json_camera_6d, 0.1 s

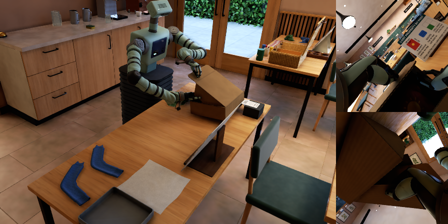R 221 -100 1827, 88 16 -44, 47 -43 77, 0, tips 12 32 103, 16 42 104, 4 42 105. L 203 -246 1850, 28 95 15, -59 4 81, 0, tips 11 -40 103, 18 -41 105, 3 -43 106. Base. Camera 968, 2 -87 -50
{"right": {"position": [0.221, -0.100, 1.827], "rotation": [0.067, 0.886, 0.459, 0.466, -0.435, 0.771], "gripper": 0.000, "thumb": [0.012, 0.032, 0.103], "index": [0.016, 0.042, 0.104], "middle": [0.004, 0.042, 0.105]}, "left": {"position": [0.203, -0.246, 1.850], "rotation": [-0.758, 0.313, -0.573, -0.592, 0.041, 0.805], "gripper": 0.000, "thumb": [0.011, -0.040, 0.103], "index": [0.018, -0.041, 0.105], "middle": [0.003, -0.043, 0.106]}, "base": [0.000, 0.000, 0.000]}

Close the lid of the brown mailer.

{"right": {"position": [0.221, -0.100, 1.827], "rotation": [0.069, 0.886, 0.459, 0.465, -0.436, 0.771], "gripper": 0.000, "thumb": [0.014, 0.062, 0.088], "index": [0.016, 0.028, 0.097], "middle": [0.005, 0.028, 0.096]}, "left": {"position": [0.203, -0.256, 1.844], "rotation": [-0.758, 0.318, -0.569, -0.610, -0.037, 0.791], "gripper": 0.000, "thumb": [0.013, -0.041, 0.103], "index": [0.017, -0.038, 0.104], "middle": [0.004, -0.040, 0.105]}, "base": [0.000, 0.000, 0.000]}
